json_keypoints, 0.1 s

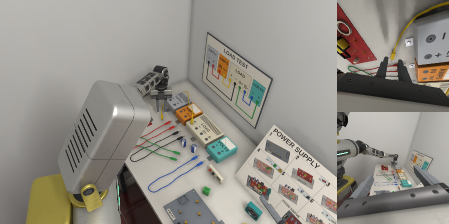R 424 -140 1271, -17 98 -7, 90 18 40, 110. L 350 626 903, -5 -31 -95, 99 -15 0, 26. Base. Camera 173 -401 1961, 14 68 -72, 98 -20 0
{"right": {"points": [444.0, -258.2, 1278.9, 365.3, -152.1, 1244.8, 482.2, -128.4, 1296.4]}, "left": {"points": [356.0, 662.5, 1017.3, 372.9, 622.3, 903.2, 327.5, 629.1, 903.3]}, "base": [0.0, 0.0, 0.000]}

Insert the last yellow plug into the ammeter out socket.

{"right": {"points": [444.0, -258.1, 1278.9, 365.2, -152.0, 1244.8, 482.2, -128.2, 1296.4]}, "left": {"points": [355.3, 656.0, 991.5, 372.7, 616.4, 877.2, 327.2, 622.8, 877.3]}, "base": [0.0, 0.1, 0.000]}
